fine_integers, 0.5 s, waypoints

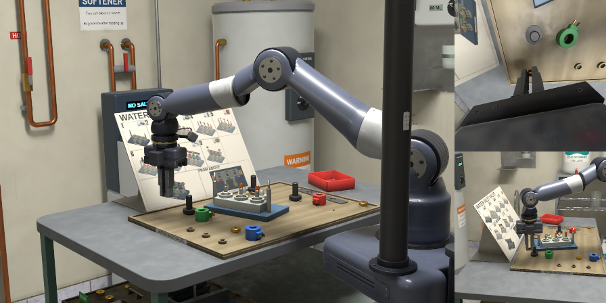R 573 384 80, 0 1 -100, -88 -48 -1, 9. Base. Camera -988 910 501, 90 -40 -19, -41 -91 -2
57266,38395,7973,-26925,16031,13,944,0,0,0

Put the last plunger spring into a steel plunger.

56103,25905,13646,-28133,13948,22,666,4,2,1
